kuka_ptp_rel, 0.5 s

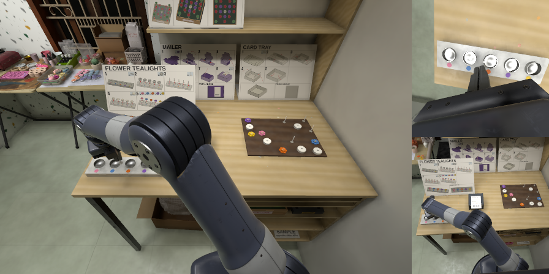R joints -47 45 62 -8 61 31, 486 423 90, 23 8 -97, 33 -94 1, 1. Torso joints 424. Base. Head -6 45. Camera 22 146 632, 70 -7 -71, -10 -99 0

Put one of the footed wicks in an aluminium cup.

PTP_REL {A1 -3.15, A2 16.11, A3 -28.80, A4 0.61, A5 12.69, A6 -2.22}
GRIP(0.0)
